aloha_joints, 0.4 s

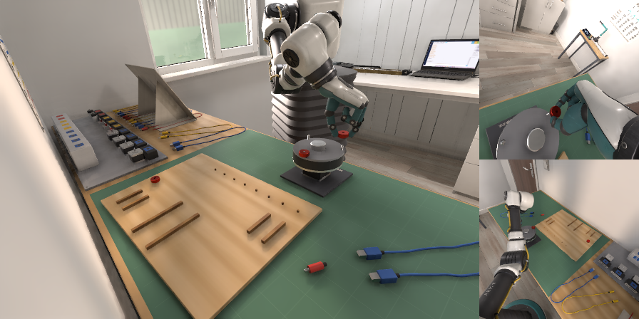R joints 53 9 73 42 -105 -52, 606 -211 138, 0 0 -100, 44 90 0, 12, tips 15 27 124, 15 63 125, 7 45 63, -10 42 56, -22 41 51. Torso joints 353. Base. Camera 1104 -545 387, -87 13 -48, 19 98 -9
[0.934, 0.166, 1.275, 0.734, -1.840, -0.907, 0.12, 0.015, 0.027, 0.124, 0.015, 0.063, 0.125, 0.007, 0.045, 0.063, -0.010, 0.042, 0.056, -0.022, 0.041, 0.051, 0.353, 0.000, 0.000, 0.000]

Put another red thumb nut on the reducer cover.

[0.930, 0.171, 1.284, 0.741, -1.843, -0.904, 0.00, 0.016, 0.035, 0.122, 0.016, 0.055, 0.123, 0.007, 0.045, 0.063, -0.010, 0.042, 0.056, -0.021, 0.041, 0.052, 0.353, 0.001, 0.000, 0.000]
